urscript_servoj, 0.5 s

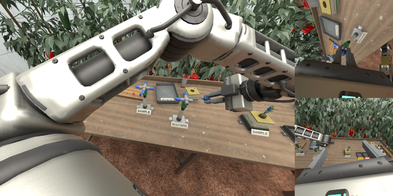R joints 37 75 43 143 -82 94 19, 296 -289 491, 93 24 -29, 33 -88 35, 110. L joints 111 -19 -121 61 -79 99 9, 483 -13 210, 23 59 -77, -80 -34 -50, 13. Torso joints 462. Base. Head 32 44. Camera 109 44 489, 61 39 -69, 54 -84 0
servoj([0.6379, 1.3058, 0.7559, 2.4887, -1.4393, 1.6415, 0.3242]) # right
rq_move(0) # right
servoj([1.9424, -0.3279, -2.1153, 1.0577, -1.3728, 1.7364, 0.1647]) # left
rq_move(224) # left
set_torso([0.462])
set_base([0.000, 0.000, 0.0000])
set_head([0.5651, 0.7646])

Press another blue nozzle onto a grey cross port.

servoj([0.6377, 1.3041, 0.7566, 2.4894, -1.4397, 1.6427, 0.3239]) # right
servoj([1.8415, -0.3031, -2.1331, 1.0234, -1.4675, 1.6903, 0.1517]) # left
rq_move(254) # left
set_base([0.000, 0.000, 0.0003])
